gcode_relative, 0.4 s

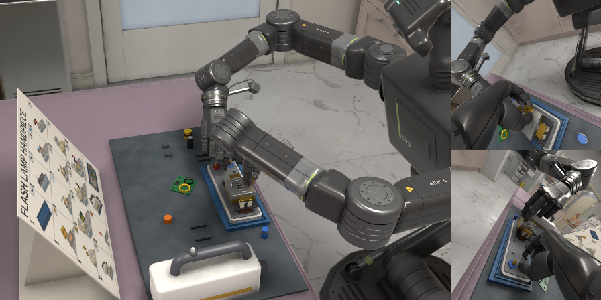R 524 -206 53, 7 26 -96, 21 94 27, 3, tips 15 34 124, 16 60 125, 7 43 74, -10 40 66, -21 39 59. L 504 -85 101, -1 -1 -100, 59 80 -1, 12, tips 15 -33 124, 24 -59 125, 6 -61 125, -10 -43 56, -22 -42 51. Camera 922 867 950, -28 -75 -60, -94 33 3

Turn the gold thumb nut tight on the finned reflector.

T1 G91 G1 X0.0 Y0.3 Z0.1 A0.0 B0.0 C0.0 S17.5
T2 G91 G1 X0.0 Y-1.6 Z0.0 A0.7 B-0.1 C17.2 S14.3
T2 M100 (thumb) -1.0 28.0 11.3
T2 M100 (index) 2.9 -14.9 4.9
T2 M100 (middle) 0.1 -13.7 5.3
